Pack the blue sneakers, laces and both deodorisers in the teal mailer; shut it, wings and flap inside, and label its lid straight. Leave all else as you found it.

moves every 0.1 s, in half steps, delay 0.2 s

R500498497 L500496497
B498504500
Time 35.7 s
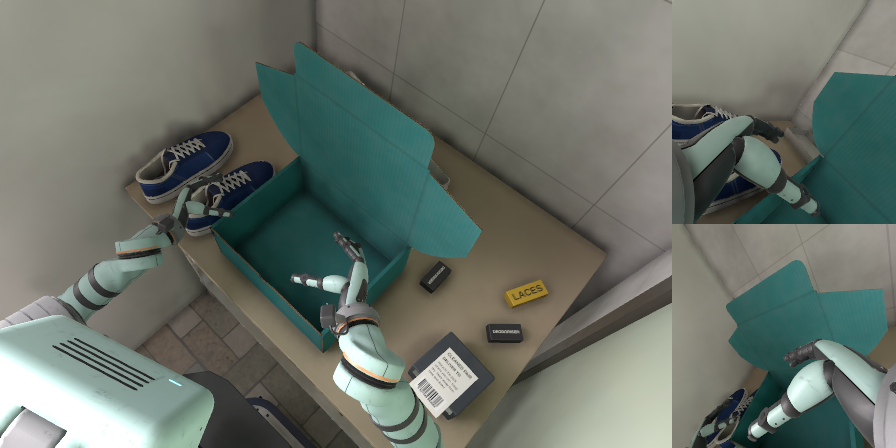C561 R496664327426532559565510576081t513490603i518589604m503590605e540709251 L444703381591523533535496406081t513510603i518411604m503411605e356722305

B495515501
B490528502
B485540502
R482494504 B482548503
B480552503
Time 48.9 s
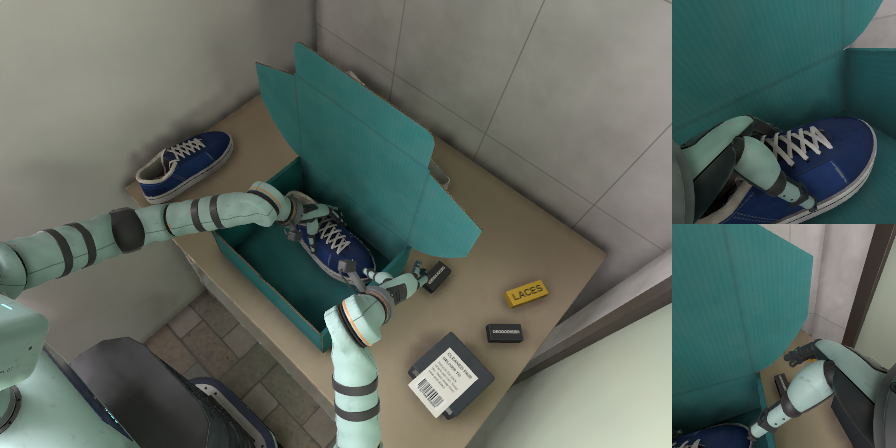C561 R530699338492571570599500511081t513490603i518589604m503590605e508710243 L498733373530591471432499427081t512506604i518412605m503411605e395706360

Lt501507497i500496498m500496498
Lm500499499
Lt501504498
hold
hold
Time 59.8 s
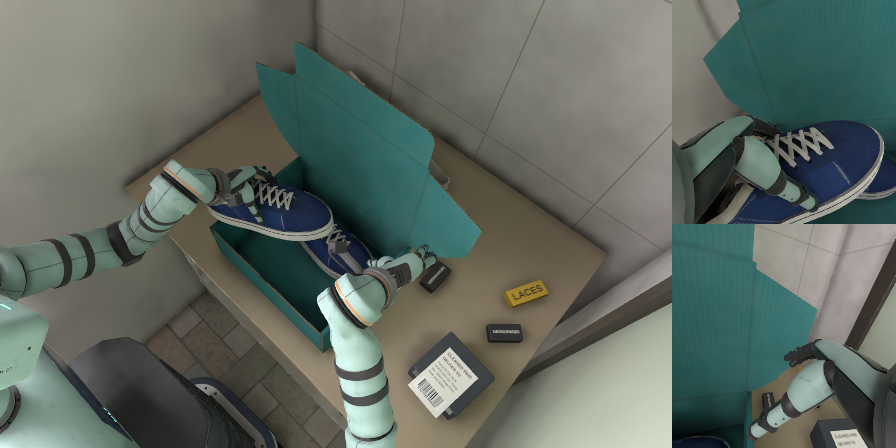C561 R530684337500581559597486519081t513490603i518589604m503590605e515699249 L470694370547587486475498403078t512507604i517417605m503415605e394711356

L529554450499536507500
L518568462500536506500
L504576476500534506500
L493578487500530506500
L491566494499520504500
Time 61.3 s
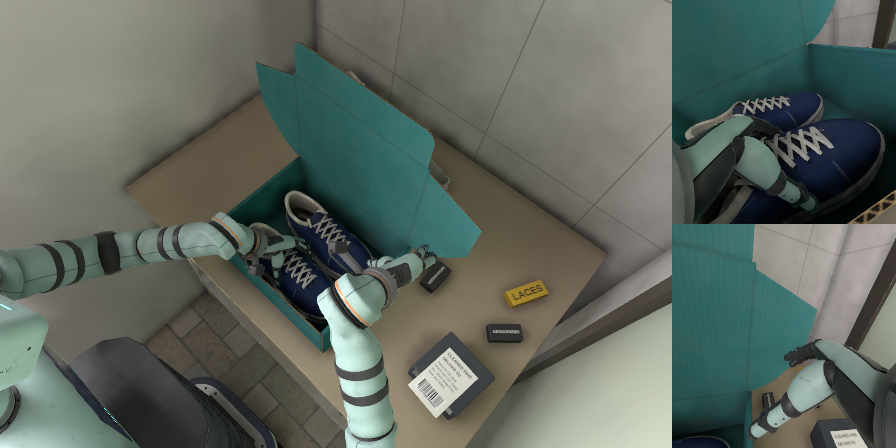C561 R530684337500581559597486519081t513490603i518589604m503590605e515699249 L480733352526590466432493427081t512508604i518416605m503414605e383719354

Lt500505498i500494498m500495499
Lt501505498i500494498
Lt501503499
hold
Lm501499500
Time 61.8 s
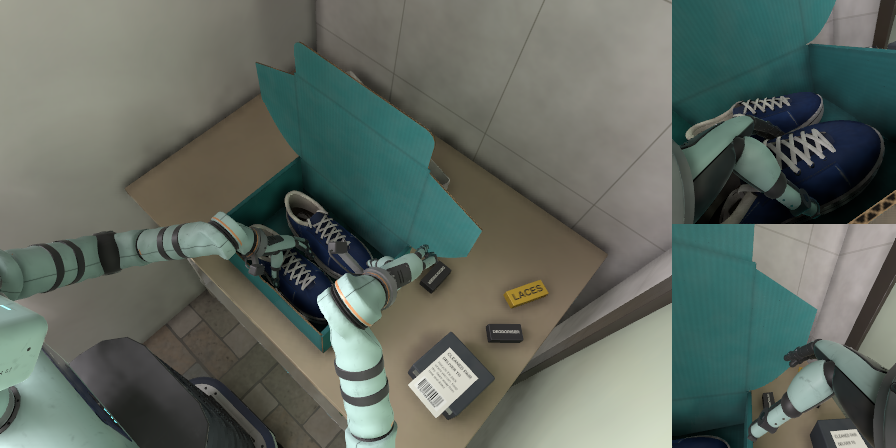C561 R530684337500581559597486519081t513490603i518589604m503590605e515699249 L480733352526590466432493427081t512512602i518411604m503410604e383719354

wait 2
R479502496501508499500 L499478499
R456504488504516499500 L499454499
R439494468503516506500 L497430500
R433484446503514514500 L493414502500498497500t500498501i500502501m500502501
R448484433510504518500e473536493 L479418513500490492500t500496501m500502500
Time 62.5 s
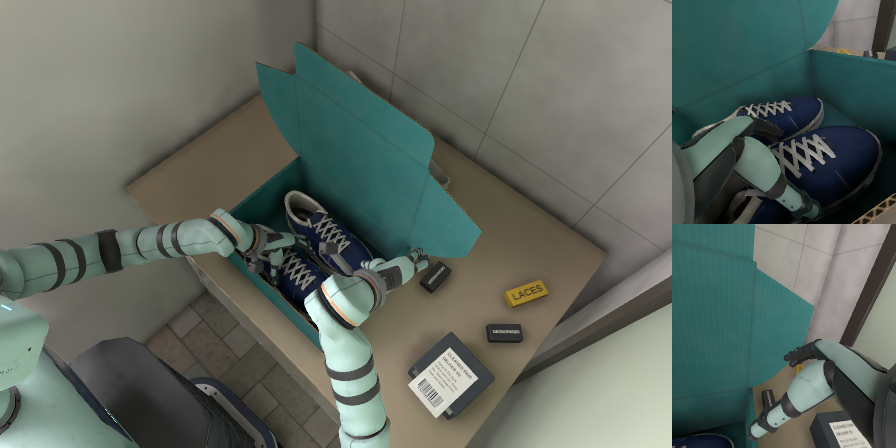C561 R526685336504579561598485513081t513490603i518589604m503590605e513702251 L480728352526590467432493427081t513513602i518409603m504408604e384718355

R467492431514494520500 L464432529500480486500t500485504i500509503m500506501
R482502446513492515500 L450450540500474483500t500497501i500501500m500501500
R492504468511494508500 L438462549503472483500t500489503i500506502m500504501
R496502485 L430472555504468484500t500506498i500496499m500498500
L426478559506468489500t500506499
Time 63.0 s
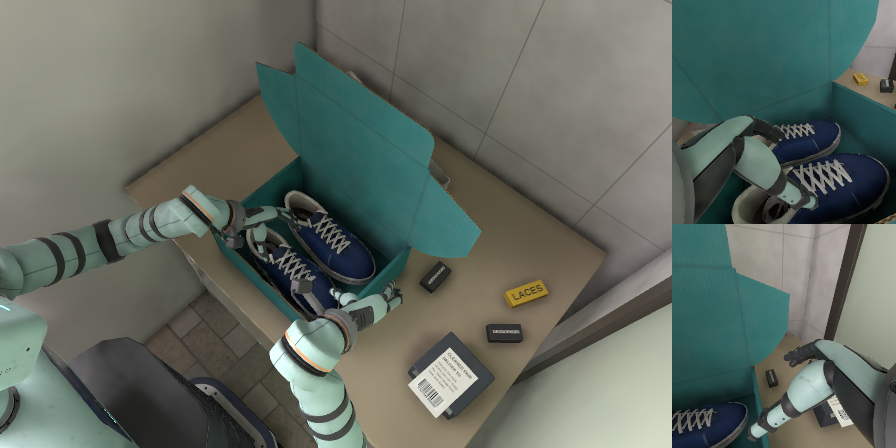C561 R514683320493572569599500511081t513490603i518589604m503590605e505713244 L472708360542587472444500417079t513505604i518414605m504412605e379716359

R497496500500500500500 L427478560506468491500
R497496500 L430476557507466493500e453504505
L436476552507468493500
L441478546508472494500
L454482536507478496500
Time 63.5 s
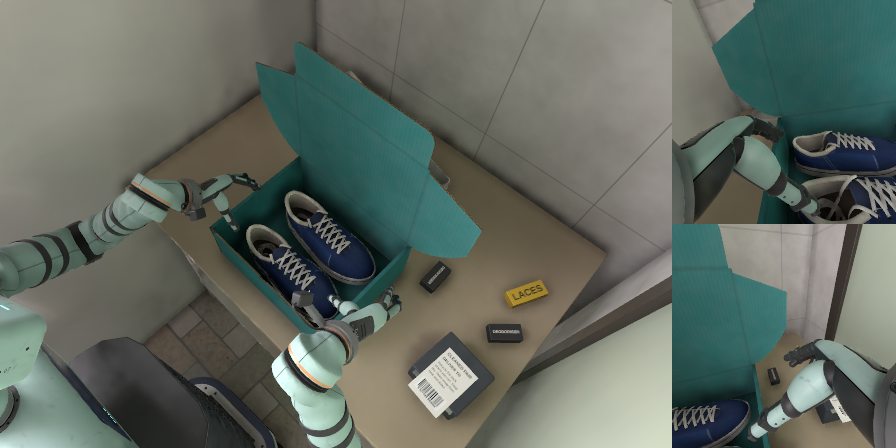C561 R514684319492571570599500512081t513490603i518589604m503590605e505713243 L455702375555583490469509405081t513511603i518411604m504410605e368718359

L468488524504484499500
L483494512503492500500
hold
hold
hold
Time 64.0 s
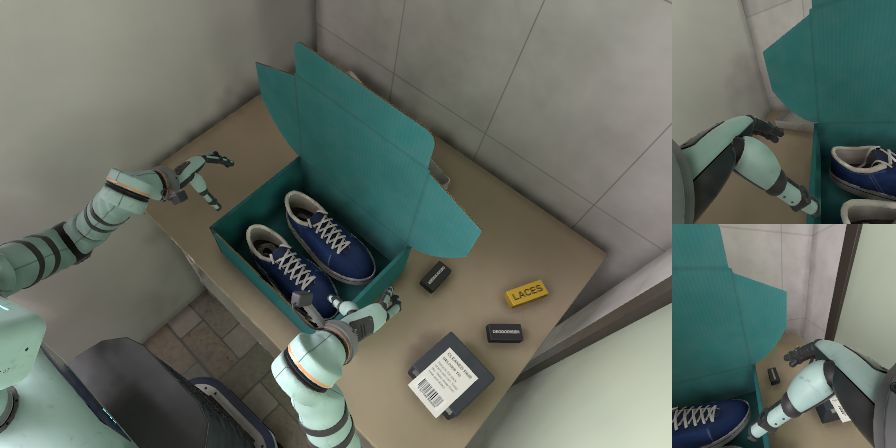C561 R514684319492571570599500512081t513490603i518589604m503590605e505713243 L444698384559581504487514402081t513511603i518411604m504410605e362719359

B504502500
B515506500
B529512501
B540516501
B546518501
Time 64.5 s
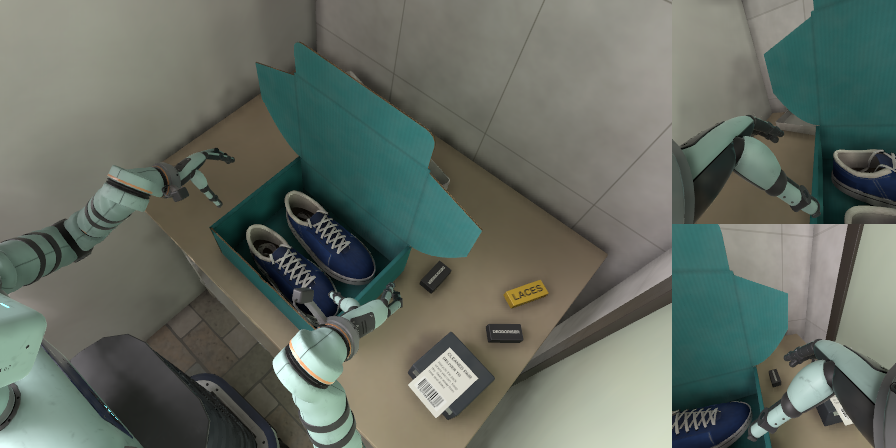C561 R515683322492570571599500512081t513490603i518589604m503590605e506713246 L445697387559581505487515402081t513511603i518411604m504410605e363719362

B545518501
B538515501
B525510501
hold
hold
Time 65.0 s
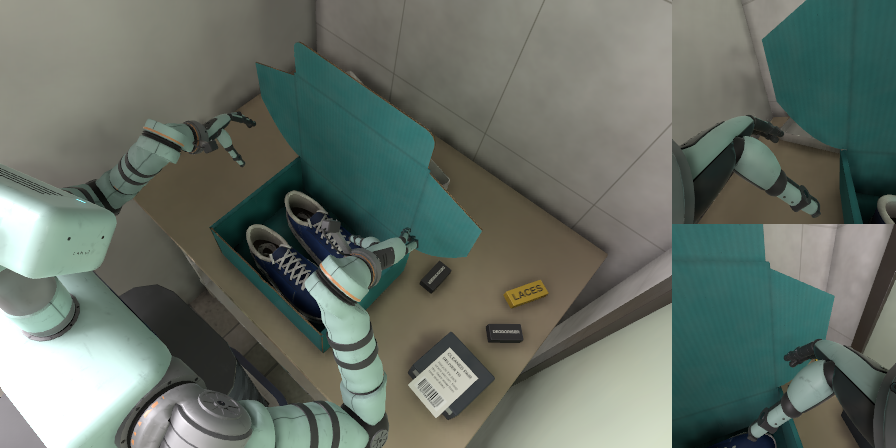C561 R524684350491571570599500512081t513490603i518589604m503590605e515713272 L453700415559581504487514402081t513511603i518411604m504410605e371719387

hold
hold
hold
hold
hold
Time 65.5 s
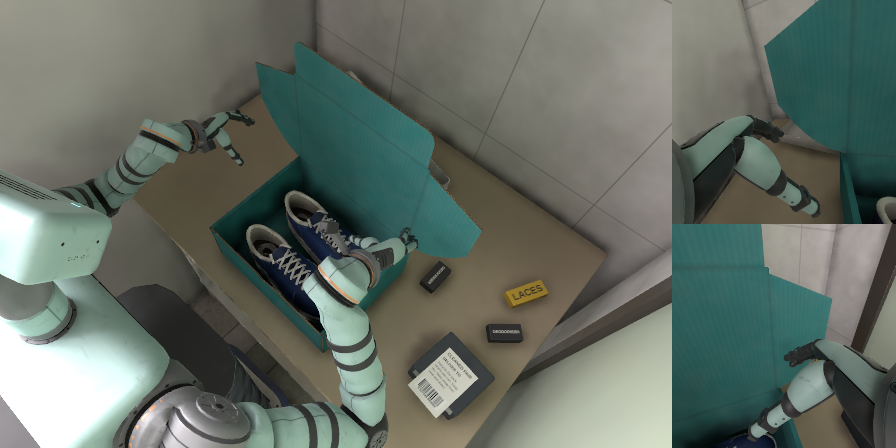C561 R523683348491571570599500512081t513490603i518589604m503590605e515713273 L453698413559581504487515402081t513511603i518411604m504410605e371719387

hold
hold
hold
R513508490496500501500
R528520480492500503500
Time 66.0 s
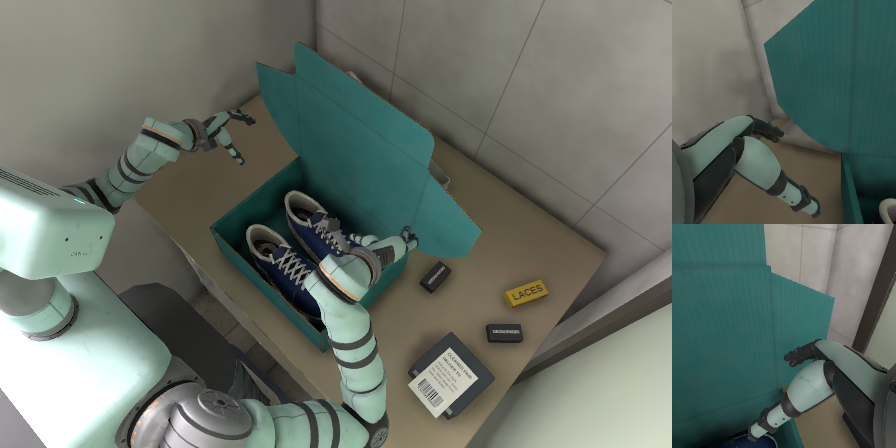C561 R523684348491571570599500512081t513490603i518589604m503590605e515713273 L453698413559581504487515402081t513511603i518411604m504410605e371719387

R543532467489500503500
R556542460486500503500
R565548460486500503500
R567552462489502503500
R572554467492504500500e478518465
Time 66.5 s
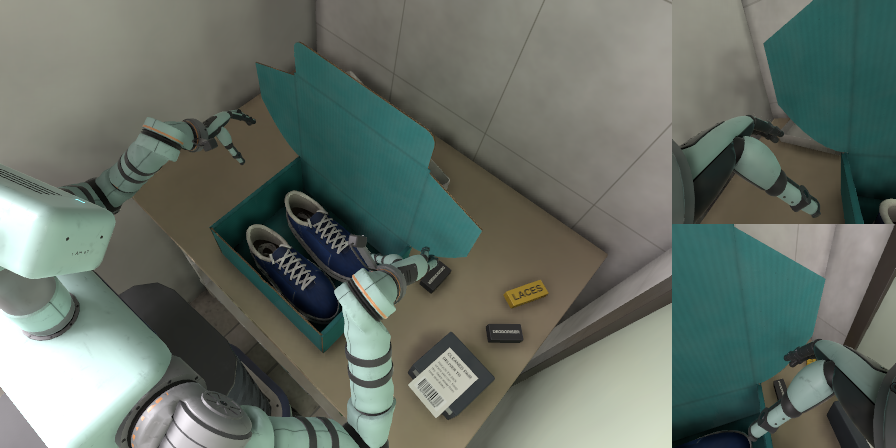C561 R534693341489577563599504513081t513490603i518589604m503590605e514715263 L453699413559581504487514402081t513511603i518411604m504410605e371719387

R573554471494504497500
R573554476496506496500
R573554479494506494500
R576554482494506494500
R576554485493508493500
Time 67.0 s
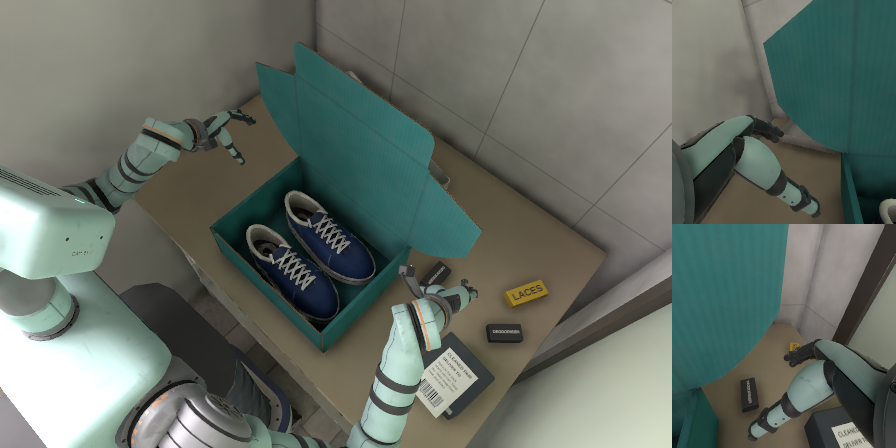C561 R557710332491582557600504509081t513490603i518589604m503590605e510718252 L453699413559581504487514402081t513511603i518411604m504410605e371719387

R576552488491508492500
R576550488490508490500
R576550488487508490500
R575552489483508492500
R568550491480508492500
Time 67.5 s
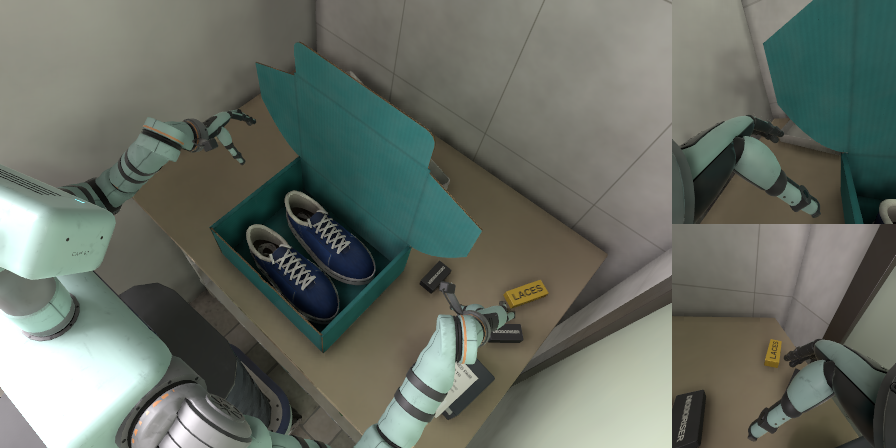C561 R578725328499586550600499503081t513490603i518589604m503590605e511717251 L453699413559581504487514402081t513511603i518411604m504410605e371719387

R562544491480508492500
R545530494486506495500
R527518495490504496500
R510506498
R500498500
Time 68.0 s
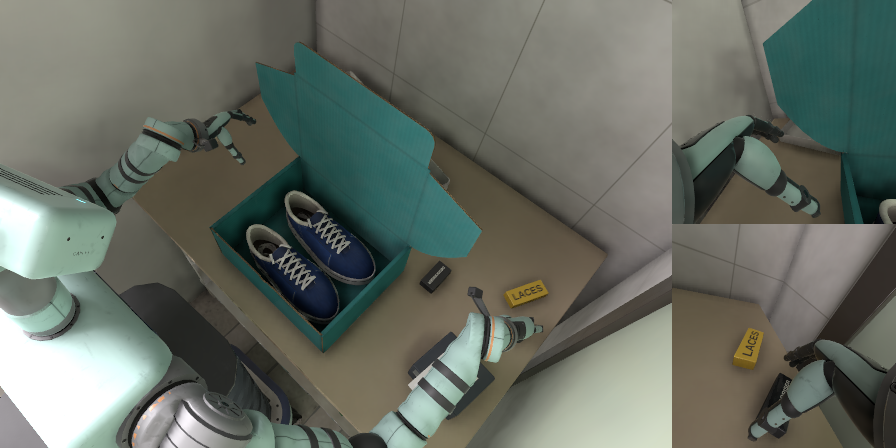C561 R595738325506593536600494498081t513490603i518589604m503590605e516713257 L453699413559581504487514402081t513511603i518411604m504410605e371719387

hold
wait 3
R499496501
hold
hold
hold
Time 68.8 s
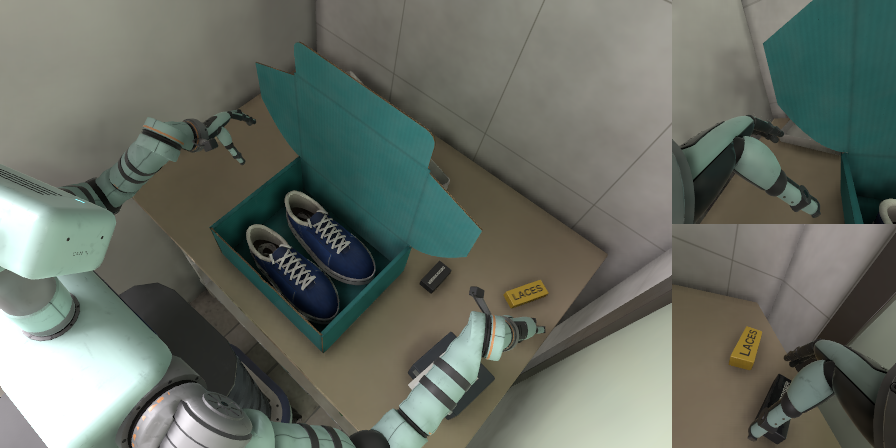C561 R596739325507594534600493497081t513490603i518589604m503590605e517712258 L453699413559581504487514402081t513511603i518411604m504410605e371719387

R496508493
R496522485
R496526482
R496522485
R496512490
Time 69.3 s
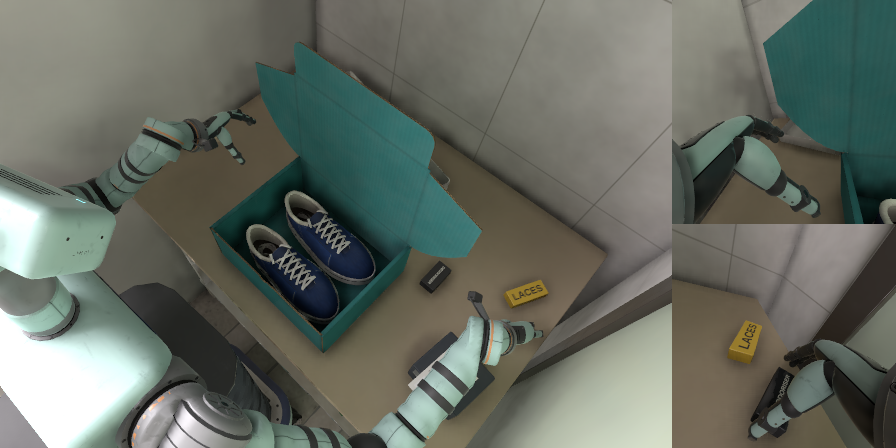C561 R595742323507594534600494497081t513490603i518589604m503590605e516713257 L453699413559581504487514402081t513511603i518411604m504410605e371719387

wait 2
Rt500502501i500498501m500497500
Rt500508501i500492501m500492500
Rt500511501i500489501m500488500
Rt500512500i500488500m500488500
Rt500511501i500495501m500497500
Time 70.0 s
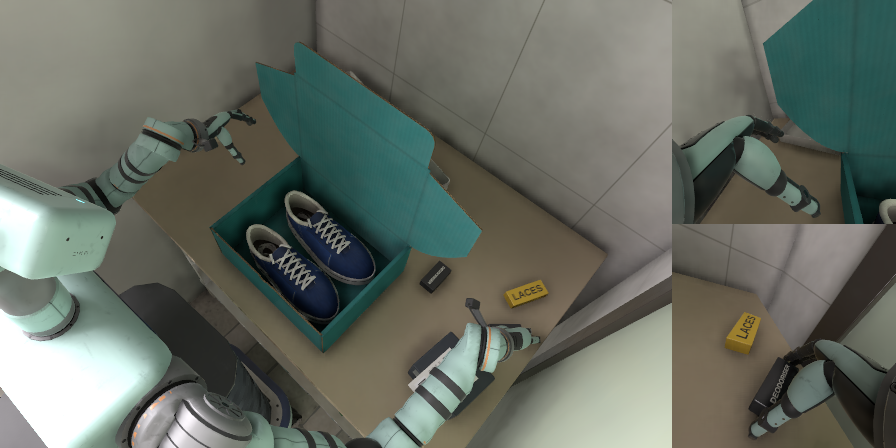C561 R595745322507594534600493497081t513492604i518586605m503587605e515714256 L453699413559581504487514402081t513511603i518411604m504410605e371719387

Rt501527499i500485501m500494500
Rt502543493i499474499m500488499
Rt503546491i499469497m500485499
Rt503546489i499468496m500483498
hold
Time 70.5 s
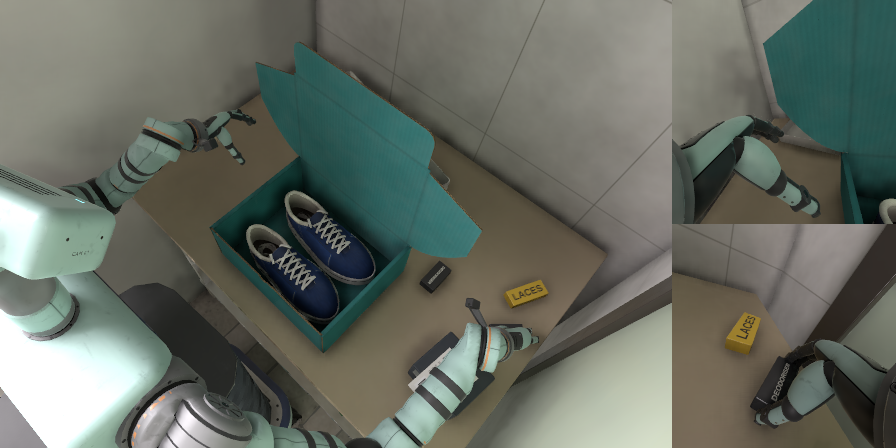C561 R595745322507594534600494497065t513502605i518579606m503579605e515714256 L453699413559581504487514402081t513511603i518411604m504410605e371719387

R497494500
R499482507
R499468516
R497466517t503544490i499469496
R496470513
R497480506t503543491i499470497m500484498
